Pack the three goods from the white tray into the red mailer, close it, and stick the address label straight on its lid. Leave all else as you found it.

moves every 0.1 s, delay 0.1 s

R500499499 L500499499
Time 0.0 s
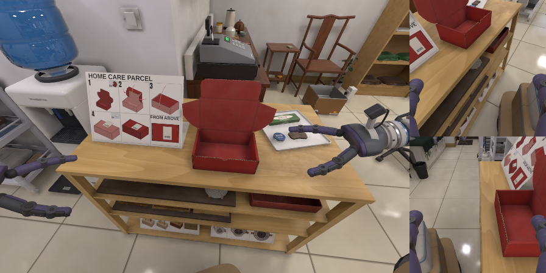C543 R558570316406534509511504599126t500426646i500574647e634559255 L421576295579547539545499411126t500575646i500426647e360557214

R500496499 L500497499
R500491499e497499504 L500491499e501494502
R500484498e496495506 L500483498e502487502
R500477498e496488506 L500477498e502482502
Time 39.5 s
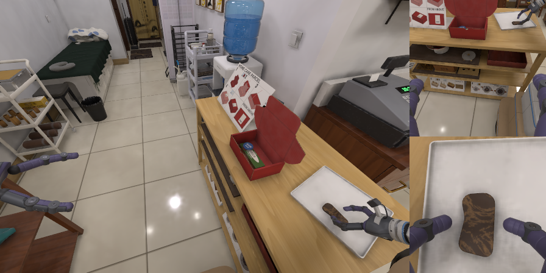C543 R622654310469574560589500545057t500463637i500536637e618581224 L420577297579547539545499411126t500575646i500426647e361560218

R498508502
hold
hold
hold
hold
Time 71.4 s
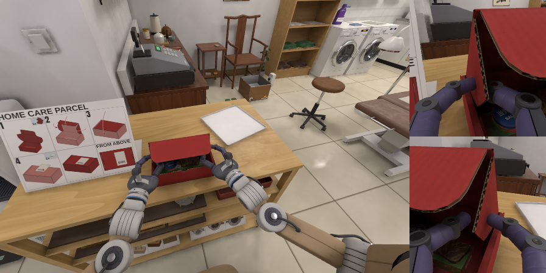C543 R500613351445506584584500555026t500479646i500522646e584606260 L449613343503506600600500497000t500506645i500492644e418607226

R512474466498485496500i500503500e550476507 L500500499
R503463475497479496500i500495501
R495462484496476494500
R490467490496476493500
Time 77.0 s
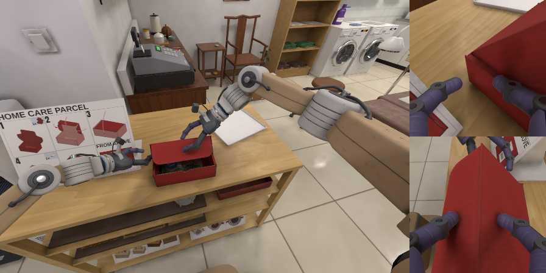C543 R479599348427567483478500598045t500469646i500531647e566549318 L438620352546553572585499447036t500526646i500474646e389580249

R502511497517500503500
R502512497518500504500t500500501
R502512497517500504500i500500499
R502512497516500504500i500501500
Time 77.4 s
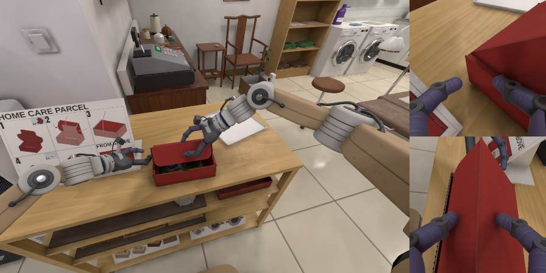C543 R480603347424565499479476595043t500469646i500529647e577557315 L438620352546553572585499447036t500526646i500474646e389580249

R502513497516500504500 Lt500501501
R502513496514501503500
R502512495512501503500
R502510494510500502500t500501499
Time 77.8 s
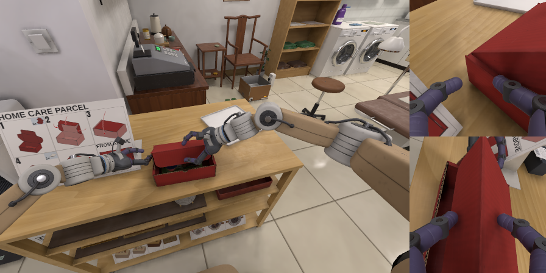C543 R480608346421560513480455587046t500468647i500531647e584564311 L438620352546553572585499447036t500526646i500474646e389580249

R502509494507500501500 Lt500502500
R502507495505500501500
R502505495503500501500
R502503496 Lt500501501
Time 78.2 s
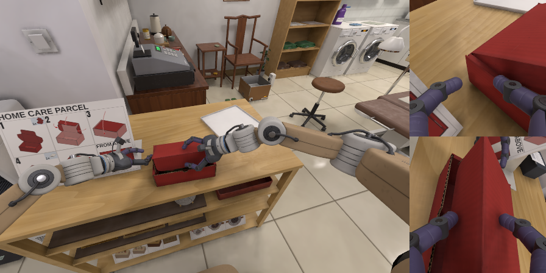C543 R480612344420556520482445581048t500468646i500533647e588569308 L438620352545553572585499447036t500527646i500474646e389580249

R502502497t500503500i500494499
Rt500506499i500488498
Rt500510498i500481496
Rt500511497i500479495
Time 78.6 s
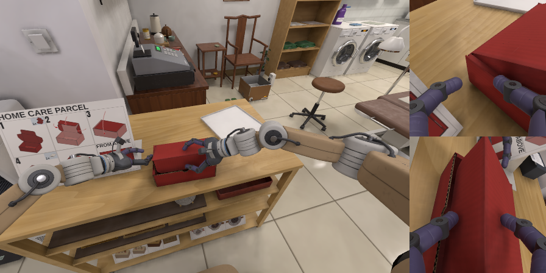C543 R481613343419555520482444581049t500469646i500535647e589570307 L438620352545553572585499447036t500527646i500474646e389580249

Rt500508498i500483496
Rt500504499i500489497 Lt500501501
Rt500501500i500493498
R501499498499500500500t500500501i500495499 Lt500495500i500505500
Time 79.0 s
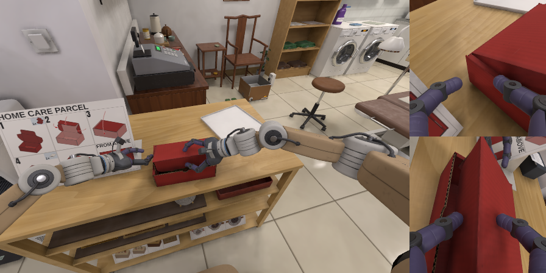C543 R481613343419556520482444581038t500475645i500529646e589570307 L438620352546553572585499447036t500527646i500474646e389580249

R501500496493501499500t500501500i500498500 Lt500497499i500503499
R501501495487502497500t500500499i500501500 L501501499t500489497i500515496
R501501495484501496500t500498499i500501499 L499494499t500480493i500527489
R501501495483500496500t500496500i500501500 L496483499t500475490i500533484
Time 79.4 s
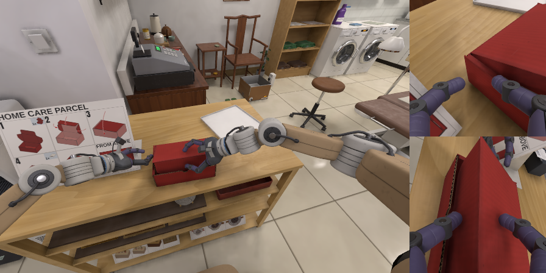C543 R481614342421559516482453586044t500473645i500534647e587569308 L438620352545553572585499447027t500523645i500479645e388580249

R501502495485500497500t500497500 L488471497t500480492i500526487
R501503495487500497500i500499500 L480467494t500508505i500487508
R501504496490500498500 L477473493t500508504i500489507e483483497
R501506496492500498500 L479482495t500508504i500487507
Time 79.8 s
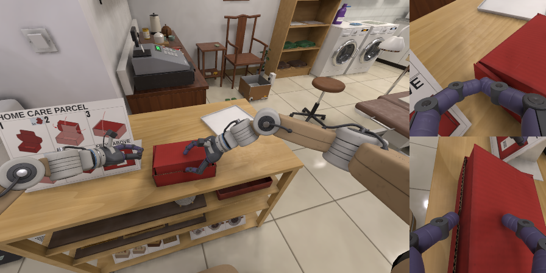C543 R481615340424565502481474595051t500469645i500537647e582566310 L433610351544553572585500448000t500509642i500497640e384576248

R501508496i500496499 L487490497
R501509497i500495499 Li500496501
R501509498i500494499 L500498499t500499500i500499500
R501508498i500494500 Lt500499500
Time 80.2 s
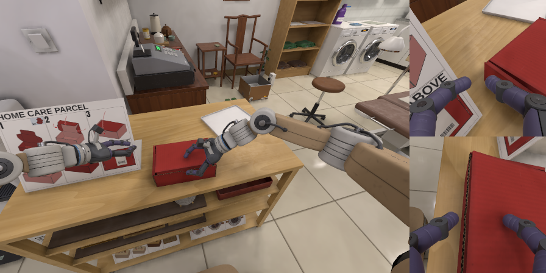C543 R482619338425566498480481596051t500469645i500537646e581566310 L427606350544553572585500448016t500517646i500484647e380573246

R501507498i500494500
R501506498
R501504498i500495500
hold
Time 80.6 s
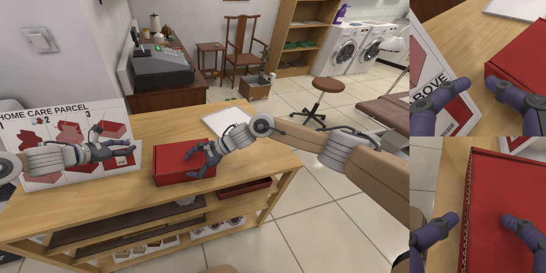C543 R482621339424565498480480596049t500469645i500535646e580568310 L427605350544553572585500447016t500516646i500484647e380573246

Ri500494500
hold
R501501498t500504501i500492500
R503491499500500499500t500510501i500488500 L501497499
R507479501502501500500t500510501e508488504 L501496498
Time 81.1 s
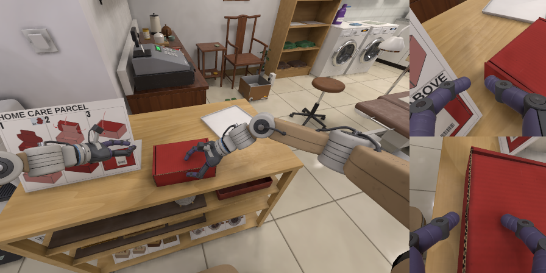C543 R482621338425566498480480596046t500471646i500534646e581568310 L427606350545553572585500447016t500516646i500484647e380573246

R523476509506501501500t500505500i500488500 L500494498
R541483516509501502500i500499500 L500494498
R549489520510501503500t500508498i500491498 L501494499
R551493521510501503500t500503500i500496500 L501495499
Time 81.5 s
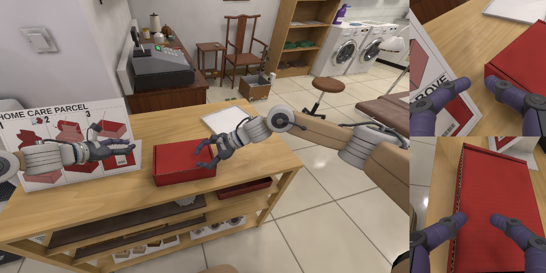C543 R494613344423564506483470594027t500479646i500523646e591564308 L427604349545553572585500447016t500516646i500484647e380572246

R552496520510501503500t500507498i500488497 L500495499
R553497520510501503500t500498501i500499501 L500494499
R551498518510501503500 L500493499
R553498519510501502500i500504502 L500493499
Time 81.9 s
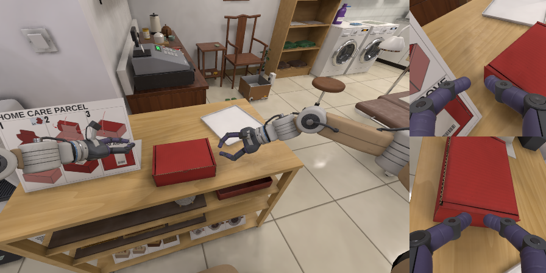C543 R516612353421559517486455588015t500484645i500515645e606561301 L427602350544553572585500447016t500516646i500484647e379571247

R552499517511502502500e522491484 L500493499
R553500516511503502500 L500493499
R554501515511504502500 L500493498
R553501514512504501500 L500493498
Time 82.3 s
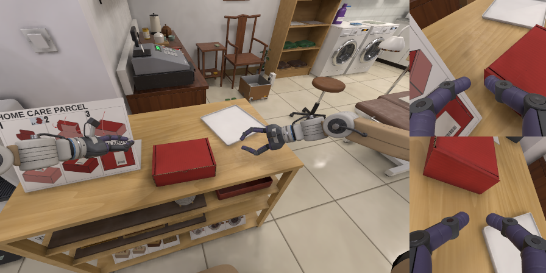C543 R539612362420553528490442581019t500482646i500518647e617557293 L427599350544553572585500447016t500516646i500484647e379570247

R552501512512505501500 L499493499
R554501510513507501500 L499493499
R555502508514509500500 L499493499
R555501506514510499500 L500493498
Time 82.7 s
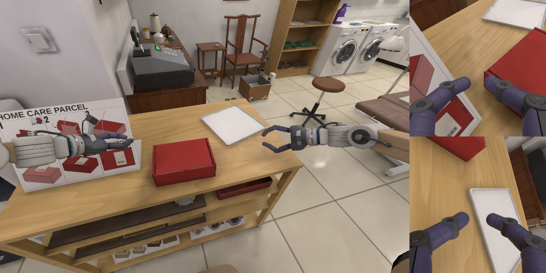C543 R562613368422545544497428569020t500482646i500518647e624556285 L427597350544553572585500447016t500516646i500484647e379569248

R554501502515512499500 L500494498
R554499498517514499500 L499495499
R553495493518516499500 L499495499
R550491488518517499500 L499495499
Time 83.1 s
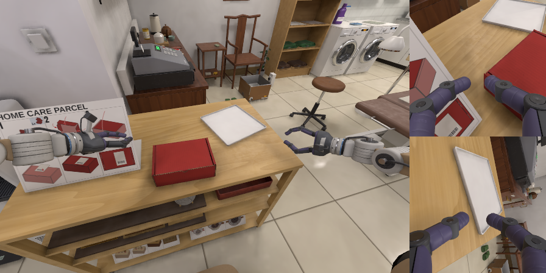C543 R586613370433534566506414551020t500482646i500518647e629554276 L427595350544553572585500448016t500516646i500484647e378568248

R545483482518516499500 L499495498
R539476480516514499500 L500496498
R530474483512510500500 L500496499
R519478488509506501500 L500496499
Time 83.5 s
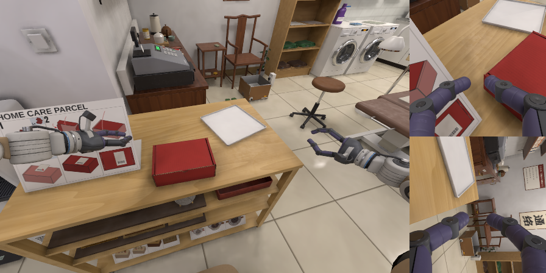C543 R605605364450519584512405528020t500482646i500518647e633550269 L427593350544553572585500447016t500516646i500484647e378568249

R510486493 L499497499
hold
hold
hold
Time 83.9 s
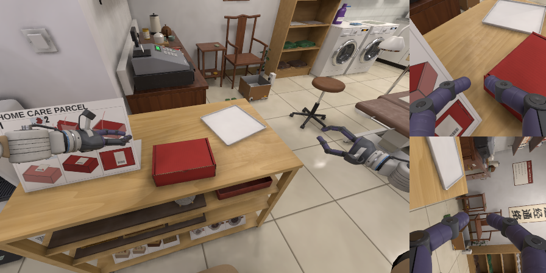C543 R609601361452513587513403522020t500482646i500518647e633547268 L427593350544553572585500447016t500516646i500484647e378567249

hold
hold
hold
L499499498
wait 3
B500500502
B501501508
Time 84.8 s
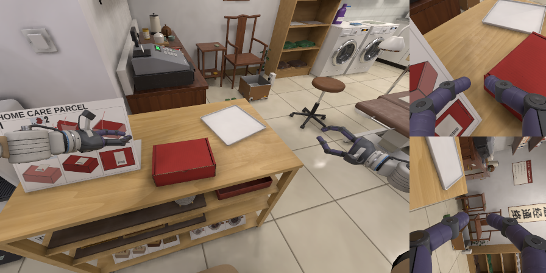C543 R609601361452513587514403522020t500482646i500518647e633547268 L427593350544553572585500447016t500516646i500484647e378567249

B503501517
B504502527
B505503536
B506503544
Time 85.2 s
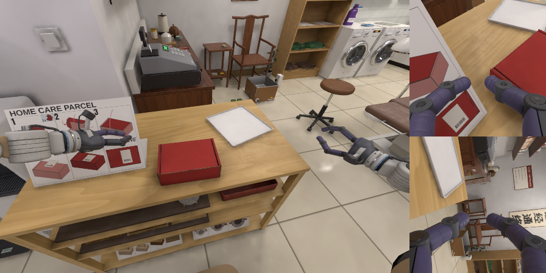C543 R609601362452513587514403522020t500482646i500518647e633547268 L427593350544553572585500447016t500516646i500484647e378567249

B507503552
B508504560
B509505567
B510506571
